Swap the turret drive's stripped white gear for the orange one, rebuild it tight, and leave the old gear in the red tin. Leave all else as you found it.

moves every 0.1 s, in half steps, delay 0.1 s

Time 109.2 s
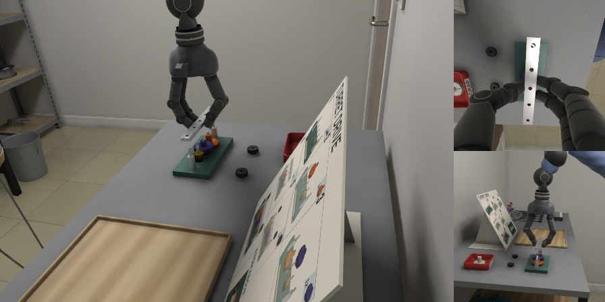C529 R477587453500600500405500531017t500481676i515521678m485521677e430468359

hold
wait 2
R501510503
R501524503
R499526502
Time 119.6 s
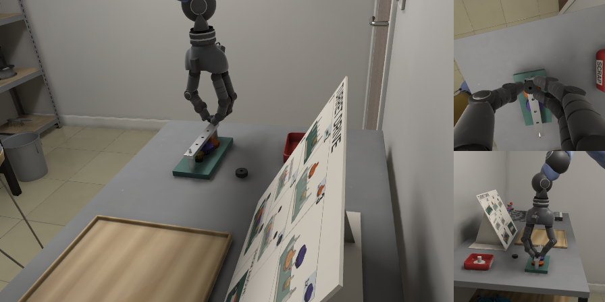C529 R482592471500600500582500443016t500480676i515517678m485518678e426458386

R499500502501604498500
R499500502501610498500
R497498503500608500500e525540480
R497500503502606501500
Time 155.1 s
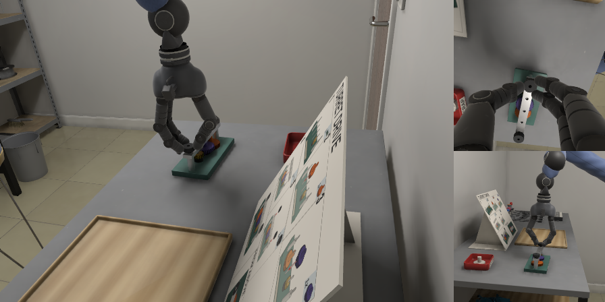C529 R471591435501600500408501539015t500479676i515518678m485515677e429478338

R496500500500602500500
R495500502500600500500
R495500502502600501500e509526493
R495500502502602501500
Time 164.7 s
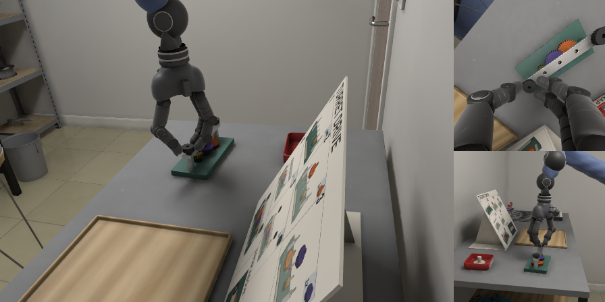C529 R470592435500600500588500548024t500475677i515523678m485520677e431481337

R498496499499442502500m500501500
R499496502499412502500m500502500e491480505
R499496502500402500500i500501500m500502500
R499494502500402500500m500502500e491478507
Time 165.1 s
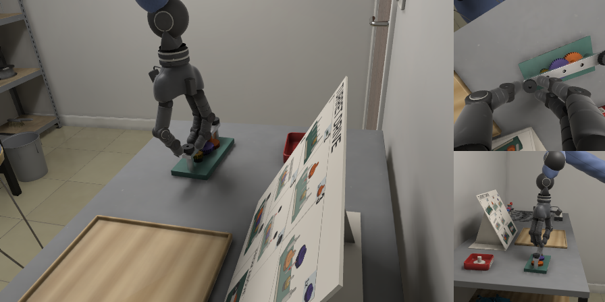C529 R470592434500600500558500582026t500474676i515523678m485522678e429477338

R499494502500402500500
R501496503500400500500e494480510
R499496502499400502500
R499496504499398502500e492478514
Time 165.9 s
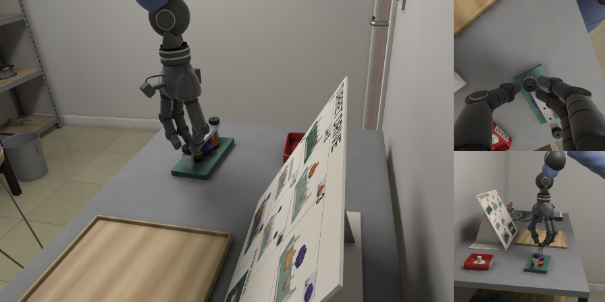C529 R470591435499600500425499566027t500474676i515524678m485524678e425467343

R497498503500398500500
R497496503498396499500
R497496503500396500500e489474517
R497498503500396500500
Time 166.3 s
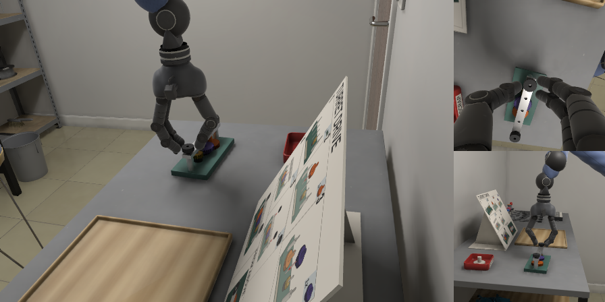C529 R470591435500600500400500497027t500474676i515524678m485524678e422461346

R497496501500398500500
R497498503500398500500e486476518
R497498501500396500500
R497496503500396500500
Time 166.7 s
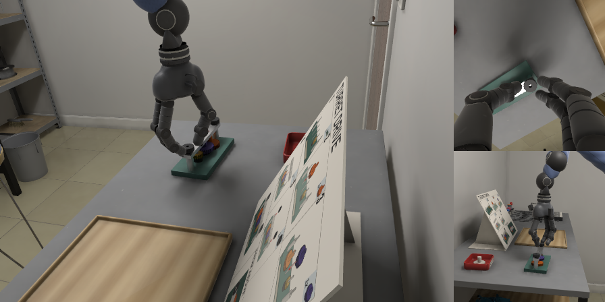C529 R470591435500600500428500430027t500474676i515524678m485524678e419455350

R496496500500396500500e485476520
R496496500500398500500
R496496500500396500500
R497498501500396500500e486476524
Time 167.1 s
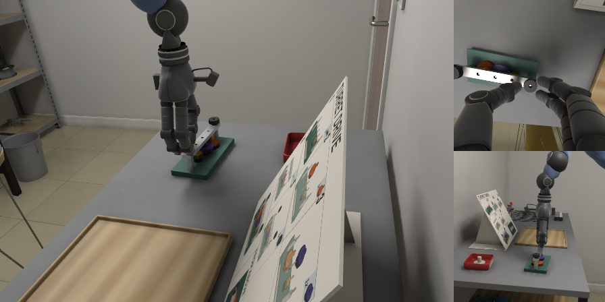C529 R470591435500600500495500400027t500474676i515524678m485524678e415450355

R498500499500398500500
R496498500500398500500
R496498499500396500500e486476529
R498500499500396500500
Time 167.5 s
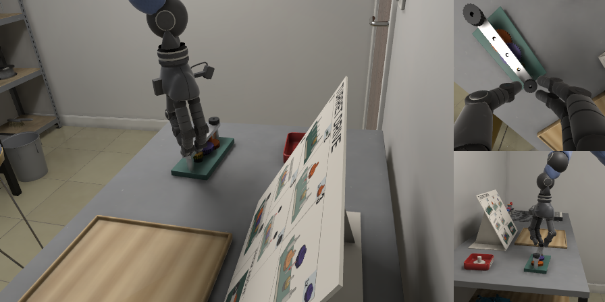C529 R469591435500600500564500423027t500474676i515524678m485524678e411444360

R499498502500400500500t500502500i500498500m500498500
R499498502500430500500t500504500i500496500m500496500
R498498499498468499500t500504500e504506500
Rt500504500i500496500m500496500
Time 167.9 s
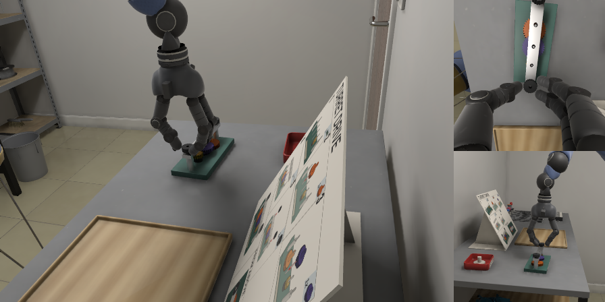C529 R470592435500600500596500473022t500477676i515522678m485521678e409441364

R499498502500500500500t500504500i500496500m500496500
Rt500499500i500501500m500496500
Rm500496500
R497498501500504500500t500503499i500498500m500499500
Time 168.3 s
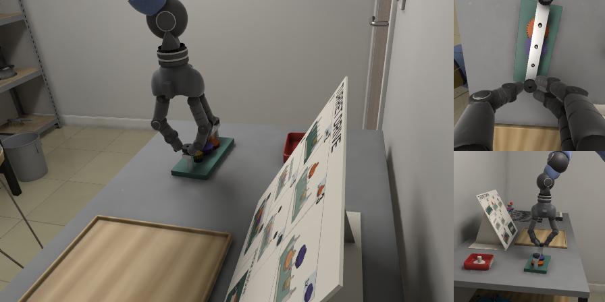C529 R470592435500600500596500474019t500477677i515520678m485518678e410442363

R497498503500534500500t500508498i500494499m500497499e530542458
R497498503500574500500i500495499m500498499e543564436
R499500502500600500500i500495498m500495498
R499498504500606500500t500506498i500495498m500494497
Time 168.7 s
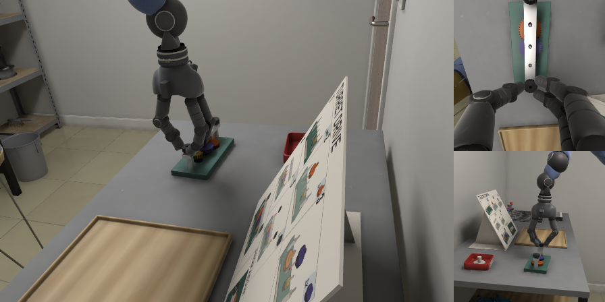C529 R469592435500600500582501443017t500479676i515519678m485518678e415450354

R498498506498606499500t500509497i500495498m500494498
R499498504499606497500t500510497i500494498m500493498e521532480
R499498504501604498500t500511496i500492497m500492497
R499498502501602498500
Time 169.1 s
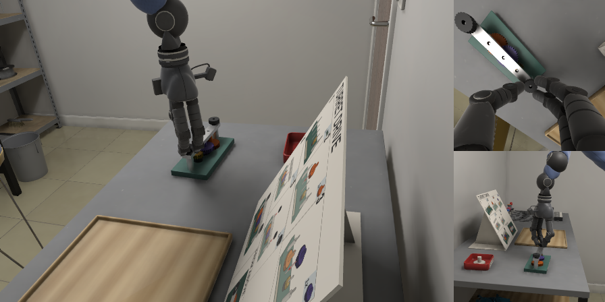C529 R470592435500600500519500402015t500480676i515519678m485517678e419456349

R499498502500602500500e519530486
R499498502500602500500
R499498502500600500500
R499498502500600500500e516530487
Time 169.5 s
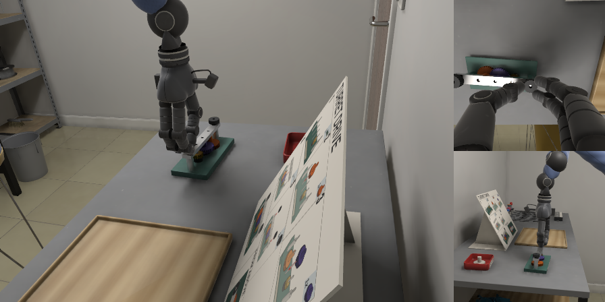C529 R470592435500600500449500414015t500480676i515519678m485516677e422463345

R499498502498600499500
R499498502498600499500
R499498502500600500500e514530486
R499498502500602500500
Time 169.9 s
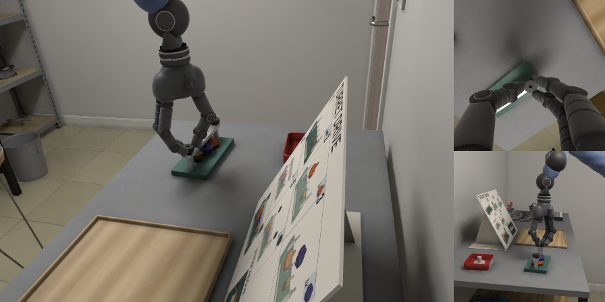C529 R470592435500600500405500470015t500480676i515519678m485516677e425468343

R497498501500602500500
R497498501500600500500e513526490
R497498501501600498500
R497498503501600498500
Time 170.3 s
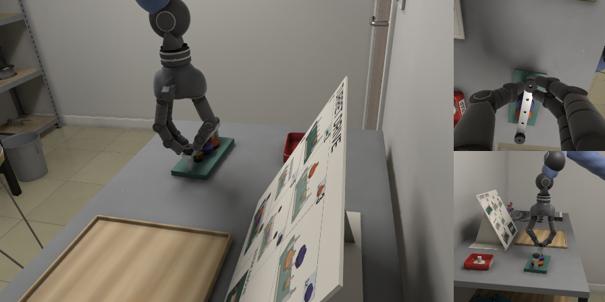C529 R471592435500600500409500541015t500480676i515519678m485516677e427473340

R497498503500600500500e513528490
R497498503500600500500
R497496503500600500500e509524493
R497498503500600500500
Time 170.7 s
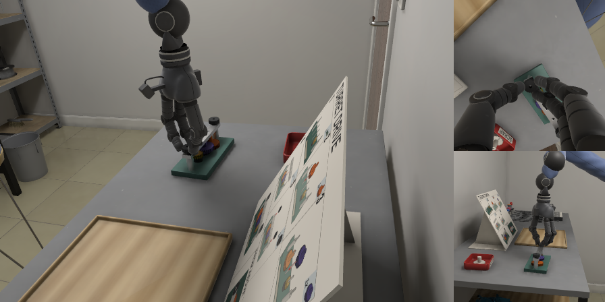C529 R470592434500600500459500591015t500480676i515518677m485516677e429478338

R497498503500598500500t500509497i500493498m500495498e510524491
R499498504501570498500t500504499i500497499m500498499e504510495
Rt500499500i500501500m500501500e495488502
R499496504500476500500t500498500i500502500m500502500e487468512
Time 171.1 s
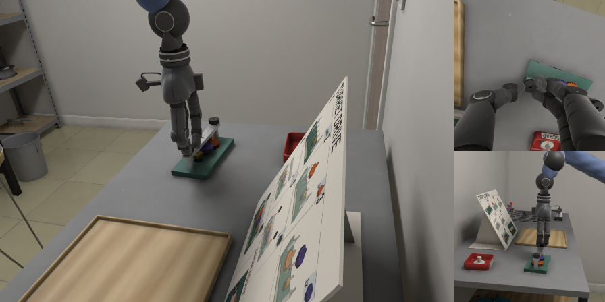C529 R470592434500600500516500599016t500479677i515518678m485516677e430479337

R499496504499430502500t500497500i500503500m500503500e486464514
R499496504500408500500i500503500m500504500
R500496504500402500500t500499499e491480507
R499496502500400500500t500499499
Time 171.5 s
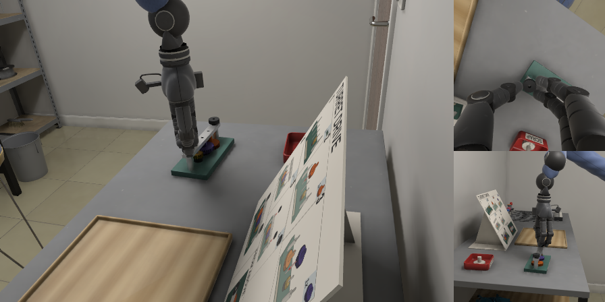C529 R470592435500600500468500595023t500475677i515522678m485520677e427472340

R499494504500402500500i500501500m500502500
R497496503499406502500i500501500m500503500
R499496504499406502500t500500501i500501500m500503501
R499496504500402500500
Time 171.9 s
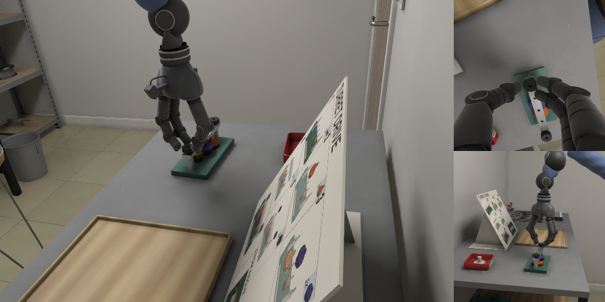C529 R470591435499600500414500552026t500474676i515523678m485522677e425469342

R497496503500400500500i500501500
R497498503500400500500e492480514
R497498503500400500500
R497496503500400500500
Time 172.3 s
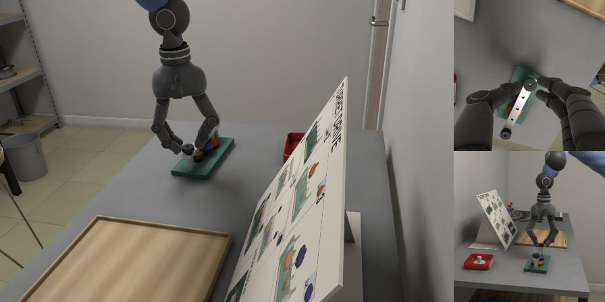C529 R470591435499600500402499482027t500475677i515524678m485524678e423464345

R495498502500400500500e489476517
R497498503500398500500
R497496501500396500500
R496496500500396500500e487476516
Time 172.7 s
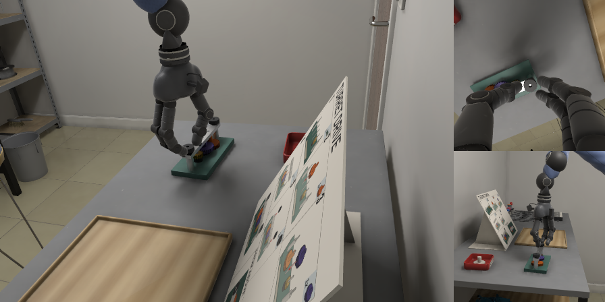C529 R470591436500600500439500421027t500475677i515524678m485524678e420458348

R496498500500396500500
R497496501500396500500
R498498499500394500500e485476522
R498498499500394500500
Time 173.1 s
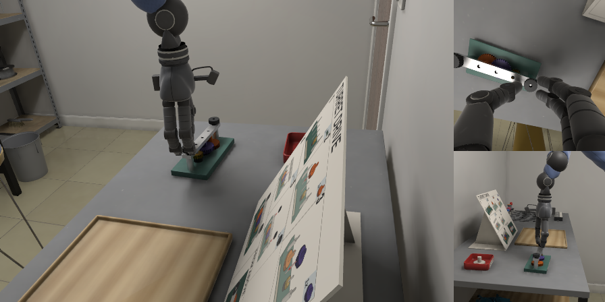C529 R470591435500600500510500400027t500475677i515524678m485524678e417452352

R496500500500394500500
R497498501500396500500e486476524
R498500499500396500500
R498498499500396500500t500502500i500499500m500498500
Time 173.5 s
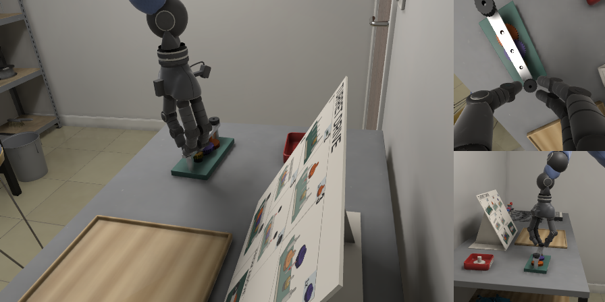C529 R470592435500600500576500435027t500475677i515524678m485524678e413446358

R498498499500424500500t500506500i500495500m500495500
R497498501500466500500m500495500e504502501
R497498501500492500500t500503500i500495500m500495500
Rt500500499i500495500m500495500
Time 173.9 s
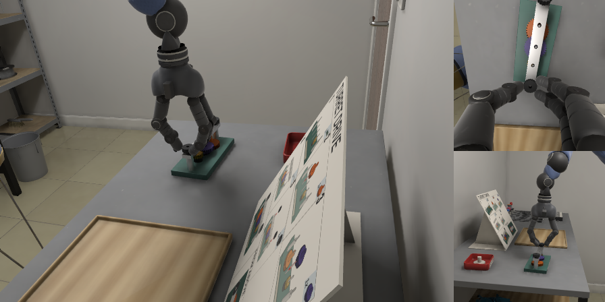C529 R469592435500600500596500473019t500478677i515520678m485520678e412445359

Ri500501500m500495500
Ri500501500m500498500
R497498503498502499500t500506499i500497499m500498499e508510497
R499498504498530499500t500510497i500493498m500495498e520528478
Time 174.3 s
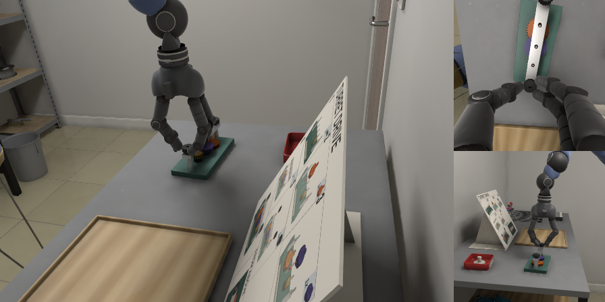C529 R469592435500600500596500473018t500478677i515520678m485517679e412445359

R499498504500570500500m500495498
R499498502500598500500t500509497i500493498m500493497
R499498504501606498500t500510497i500492498m500493497
R499498504501606498500t500512496i500491497m500492497e520532478
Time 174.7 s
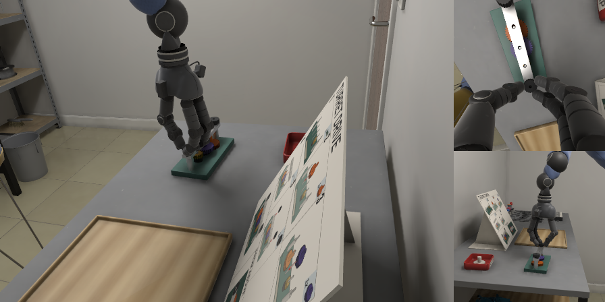C529 R469592435500600500563500423016t500479677i515518678m485516678e417453352

R499498504500604500500
R500498504500604500500
R500498504500604500500
R499498502500602500500e517528485
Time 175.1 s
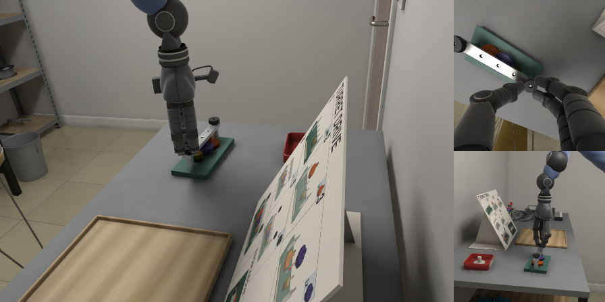C529 R470592435500600500493500400015t500480677i515518678m485516678e420459348

R499496502498600499500
R499496502499600497500
R499498502501600498500
R499498502500600500500e514528486
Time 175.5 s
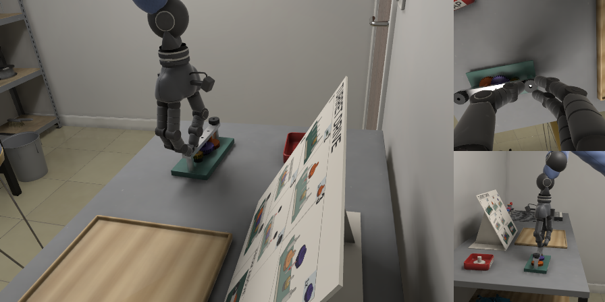C529 R470592435500600500429500430015t500480677i515519678m485516678e423464344

R499498502500600500500
R499496502500602500500
R499496502500600500500e514528486
R497498501500600500500
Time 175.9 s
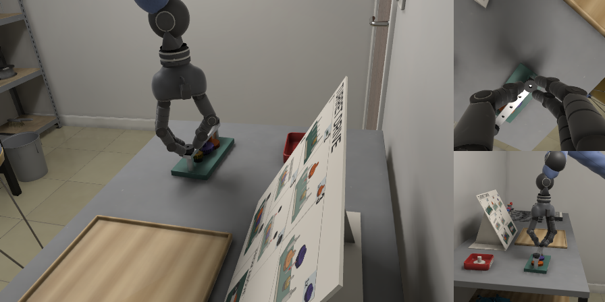C529 R471592435500600500400500495015t500480677i515519678m485516678e426470341

R497498501498600499500
R497496501500600500500e512526492
R497496503501600498500
R497496503501600498500
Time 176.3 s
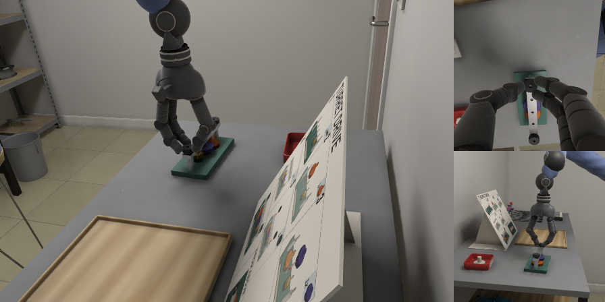C529 R471592435500600500422500562015t500480677i515518678m485516678e428474339

R497498501500602500500e511526489
R497498501500602500500
R497496503500600500500
R497496503501600498500e509526489
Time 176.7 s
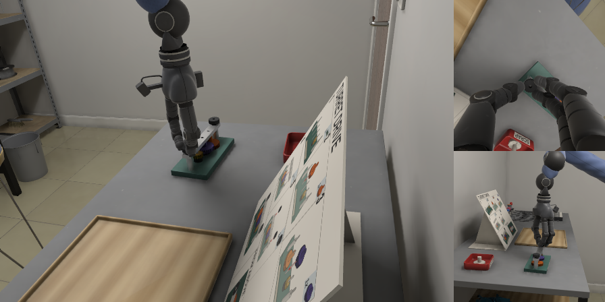C529 R470592434500600500483500599015t500479677i515518678m485516678e430479337

R497498503501600498500
R497496503500600500500e507522492
R497498503502600501500
R498496506501602498500e507522492
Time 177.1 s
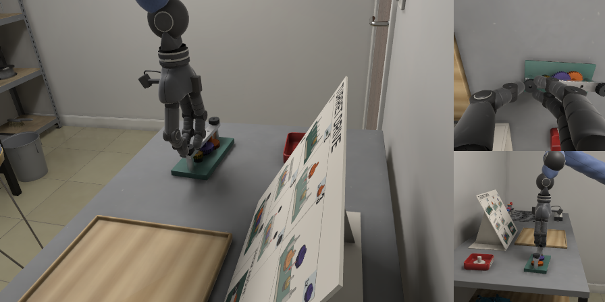C529 R470592434500600500552500585015t500479677i515516678m485517678e431484336

R499498504501602498500
R499498504501602498500e509522495
R499500502501600498500
R499500502500570500500i500497499m500490496
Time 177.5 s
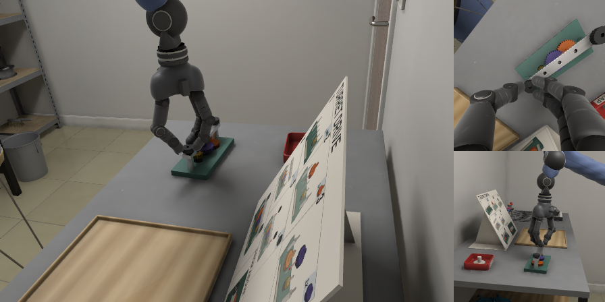C529 R469591435500600500596500529013t500480677i515513676m485518678e433487335

hold
hold
Rt500509497i500502501m500490497
Rt500505498i500503501m500494498
R501502498500502500500t500502499i500501500m500497499e496492500
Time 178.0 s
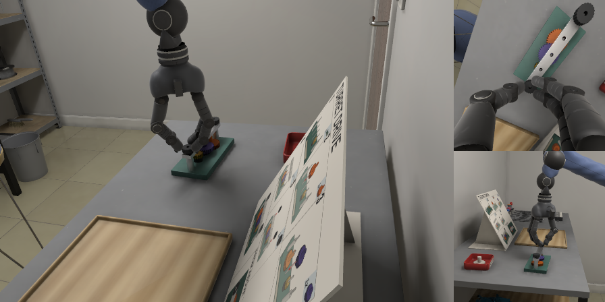C529 R469591435500600500599500517013t500480677i515513676m485518678e433488335

Rt500499500m500501500e493482501
R498502499t500499500i500502500m500502500e492480503
Rt500498500i500503500m500503500e494482504
Rt500496500i500505501m500504500
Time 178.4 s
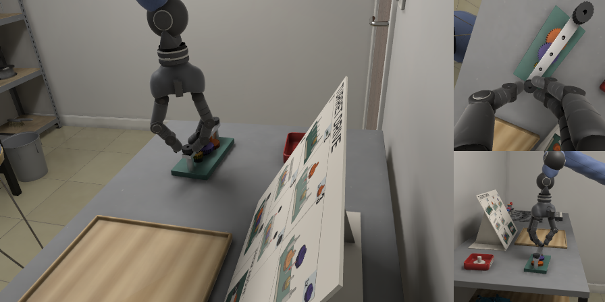C529 R469591435500600500599500516017t500478677i515514675m485520678e432484336

Rt500493500i500511502m500507500
Ri500513502
Rt500498500i500511502m500503500
Ri500504501
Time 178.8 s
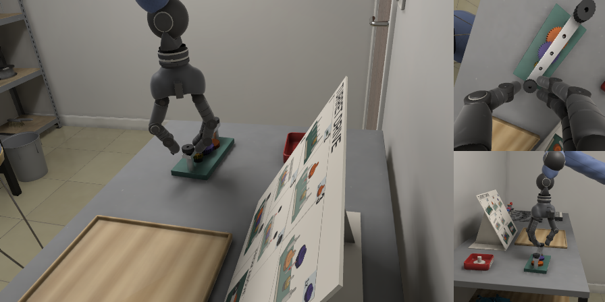C529 R470592434499600500599500516032t500471677i515526678m485526678e431483336

R499480504e489476506
R500458504t500498500i500501500m500503500e476446512
R502434512500498494500t500489500i500510500m500511500e461418517
R502422516502496490500t500481500i500519500m500519500e455416514
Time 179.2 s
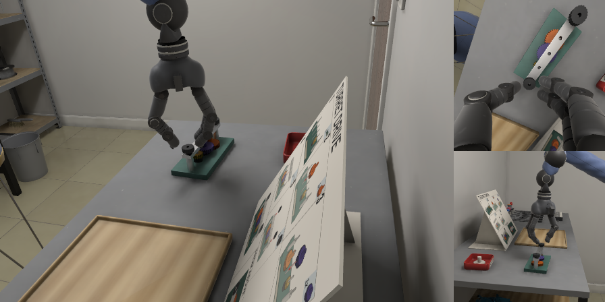C529 R470585435501600500599499516038t500469677i515530678m485530678e427473338

R501432518507492481500t500475500i500525500m500525500e459444490
R500454515511486472500t500474500i500527500m500527500
R499472513512484466500t500474500i500527500m500527500e481510445
R499474513511484463500m500518499e485516446
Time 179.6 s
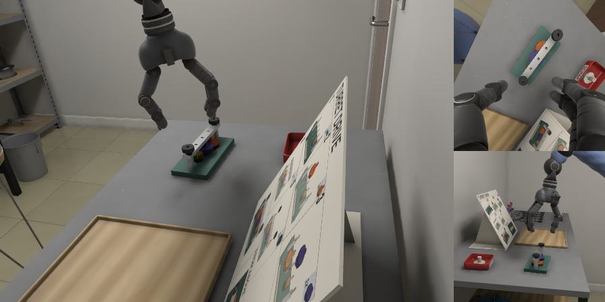C529 R471574438519598507595480524101t500438677i515561679m485561679e419465333

R500476517511486463500e482510454
R501474520511486463500
R501478520508486464500
R501480518506486464500
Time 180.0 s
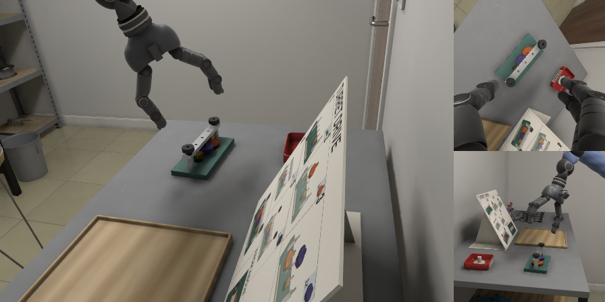C529 R472569442542589517584455531119t500429677i515570679m485570678e416466325

R501482520507486462500
R502482522507486462500e494508483
R504484523504488463500
R504484523504490463500
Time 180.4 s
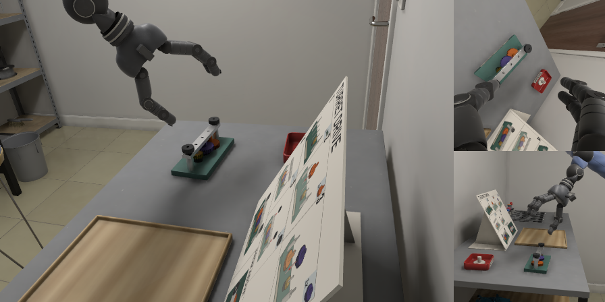C529 R474566446562574525565433536119t500428677i515571679m485570678e415466323

R502486522505490467500
R503488520502492473500
R504490521502496479500
R505490524502498486500
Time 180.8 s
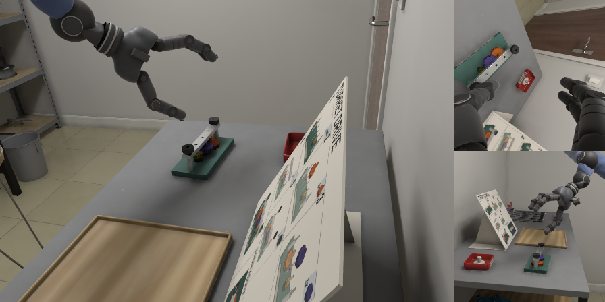C529 R475563450574560530549421537120t500428677i515571679m485570678e417468325

R501492518
R499494508e501500498
Re497502492
hold
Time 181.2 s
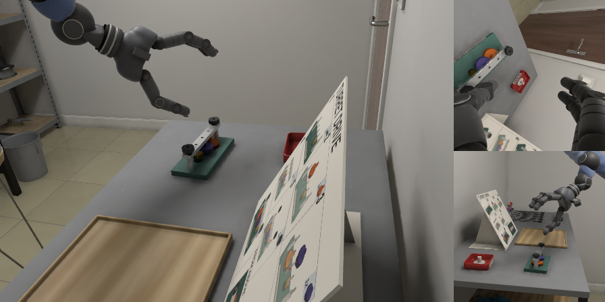C529 R476562452576557531546419537120t500428677i515571679m485570678e418467327

hold
hold
hold
hold
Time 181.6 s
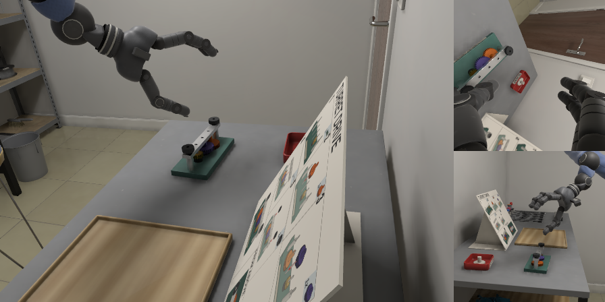C529 R476562452576557531546419537120t500428677i515571679m485570678e418468327

hold
hold
hold
hold
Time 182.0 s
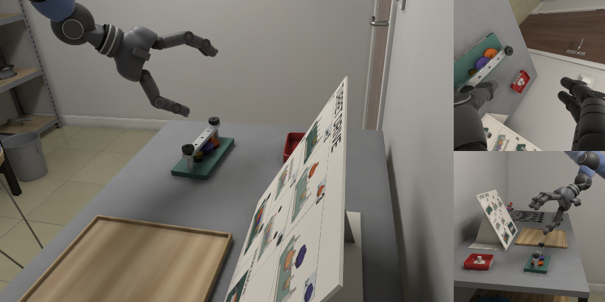C529 R476562452576558531546419537120t500428677i515571679m485570678e418468327

done
